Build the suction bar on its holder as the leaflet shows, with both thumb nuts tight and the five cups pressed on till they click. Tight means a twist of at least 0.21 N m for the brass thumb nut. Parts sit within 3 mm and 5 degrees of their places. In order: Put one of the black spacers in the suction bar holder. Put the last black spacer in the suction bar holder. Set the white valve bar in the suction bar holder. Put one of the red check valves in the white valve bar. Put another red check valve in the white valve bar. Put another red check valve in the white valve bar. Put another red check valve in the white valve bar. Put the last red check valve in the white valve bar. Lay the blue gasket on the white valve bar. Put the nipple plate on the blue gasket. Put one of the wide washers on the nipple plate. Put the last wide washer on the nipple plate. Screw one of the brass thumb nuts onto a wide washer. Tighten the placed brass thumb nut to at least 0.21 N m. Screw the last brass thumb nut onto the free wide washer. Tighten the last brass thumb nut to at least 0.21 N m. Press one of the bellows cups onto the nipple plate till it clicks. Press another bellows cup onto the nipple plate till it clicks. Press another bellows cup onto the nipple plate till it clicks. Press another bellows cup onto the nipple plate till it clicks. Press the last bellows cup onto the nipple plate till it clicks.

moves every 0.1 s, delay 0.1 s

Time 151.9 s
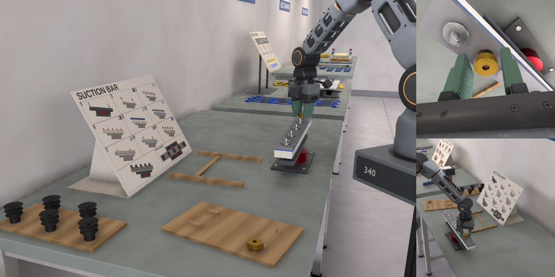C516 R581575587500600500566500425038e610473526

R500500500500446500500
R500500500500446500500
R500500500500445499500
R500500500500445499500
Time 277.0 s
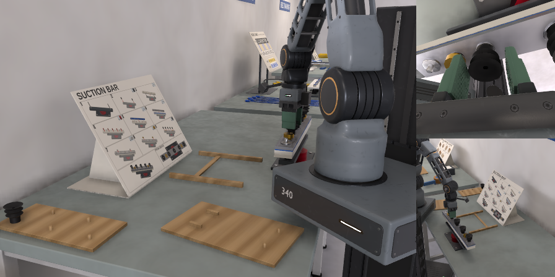C516 R561571534500600500547500588050e570460475

hold
R498487499
R492475496500500500504
R472478487501498502500
R453489477501497504500
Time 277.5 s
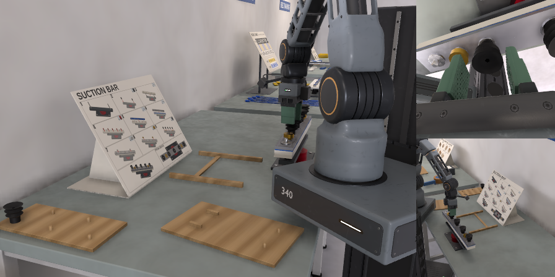C516 R560566533500600500547500588050e570459471

R443497472502497504500
R440499470502496504500
R440501470501496505500
R439502470501496505500
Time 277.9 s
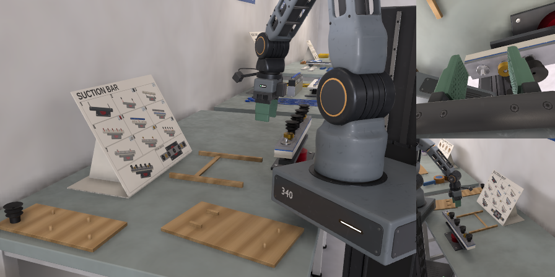C516 R537563522495600503542500591054e568457463

R439503469502497505500
R438504469502497505500
R439506469501496505500
R438507470501496506500
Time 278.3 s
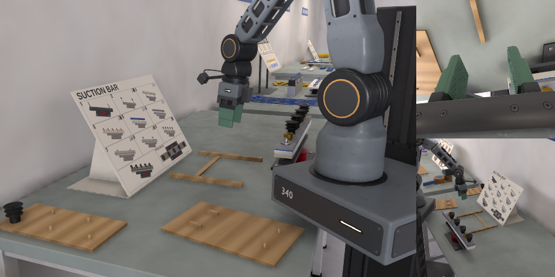C516 R508564507488599506537499593054e559458463

R439508470501496506500
R439509469501496506500
R439510469501496505500
R439510470501496505500
